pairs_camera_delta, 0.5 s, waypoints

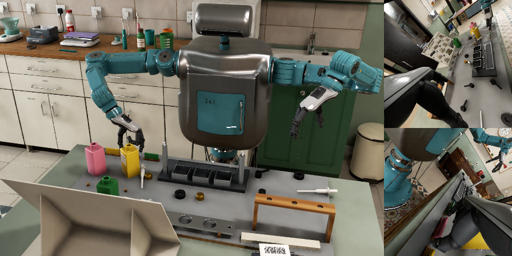R -235 76 1540, -4 95 32, 97 11 -23, 42, tips 15 7 124, 15 86 126, 6 44 75. L 360 1 1244, 1 89 46, 86 -24 45, 96, tips 15 12 123, 21 -106 124, 4 -106 125. Base. Camera 834, 0 -89 -46

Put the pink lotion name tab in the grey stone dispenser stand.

R: position x=-1 y=+9 z=+4 rotation rx=+0.0 ry=-0.1 rz=+0.0 grip=-1 thumb thumb_x=+0 thumb_y=+1 thumb_z=+0 index index_x=+0 index_y=+0 index_z=+0 middle middle_x=+0 middle_y=+0 middle_z=+0 | L: position x=+0 y=+0 z=+0
